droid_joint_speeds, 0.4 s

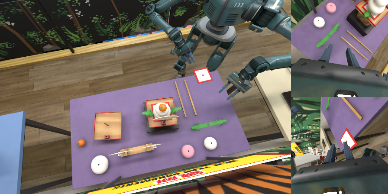R joints 38 46 -56 125 -104 46 54, 375 -9 123, 16 83 -53, 17 -55 -82, 26. L joints 111 62 -108 112 -103 58 40, 532 253 220, 56 -15 -82, -26 -97 0, 44. Torso joints 426. Base. Camera 1025 85 1020, -28 -22 -94, -56 83 -3

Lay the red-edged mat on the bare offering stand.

[-0.62, -0.16, 0.11, 0.02, -0.38, -0.15, 0.20, 0.77, -0.01, 0.00, 0.00, 0.00, -0.01, -0.01, 0.00, 0.60, 0.003, 0.000, 0.000, 0.000]
